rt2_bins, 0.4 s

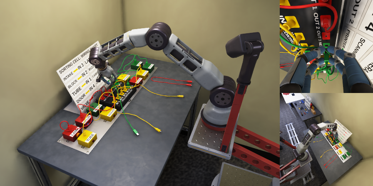R 976 -14 105, -2 -43 -90, 100 -1 -1, 4, tips 18 -10 147, 18 10 147, -18 12 147, -18 -12 147. Base. Camera 270 1028 930, 35 -72 -60, -91 -42 -2

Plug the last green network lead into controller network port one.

0 128 128 110 126 126 129 247 128 128 128 128 128 128 128 127 127 128 129 127 128 128 128
